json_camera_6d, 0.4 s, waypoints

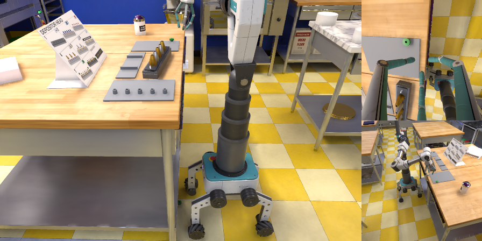R 16 -596 1634, -14 83 54, 86 37 -34, 44, tips 0 -28 199, 25 14 200, -24 14 199. Base. Camera 1438, -2 -83 -56
{"arm": {"position": [0.016, -0.596, 1.634], "rotation": [0.484, -0.417, 0.769, 0.863, 0.373, -0.341], "gripper": 0.044, "thumb": [0.000, -0.028, 0.199], "index": [0.025, 0.014, 0.200], "middle": [-0.024, 0.014, 0.199]}, "base": [0.000, 0.000, 0.000]}

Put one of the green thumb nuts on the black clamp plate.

{"arm": {"position": [-0.060, -0.579, 1.711], "rotation": [0.451, -0.507, 0.734, 0.892, 0.246, -0.378], "gripper": 0.044, "thumb": [0.000, -0.029, 0.199], "index": [0.025, 0.014, 0.199], "middle": [-0.025, 0.014, 0.199]}, "base": [0.000, 0.000, 0.000]}
